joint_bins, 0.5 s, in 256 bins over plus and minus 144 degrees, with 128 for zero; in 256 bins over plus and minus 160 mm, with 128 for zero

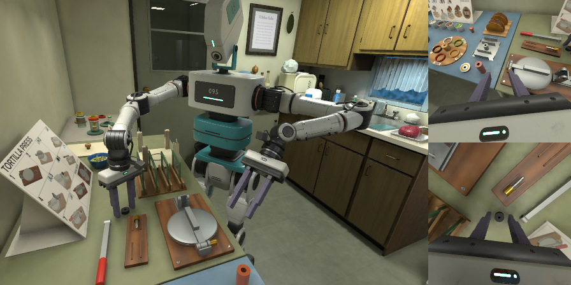R joints 81 3 -92 42 -94 82 -49, 600 -64 868, 0 0 -100, 100 -3 0, 50. L joints 93 84 -103 126 -126 45 46, 515 328 993, 70 -14 -70, -19 -98 1, 50. Torso joints 393. Base. Camera 1017 520 1398, -80 -47 -37, -52 85 5

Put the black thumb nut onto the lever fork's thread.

128 128 128 128 128 128 128 33 128 128 128 128 128 128 128 99 128 128 128 128
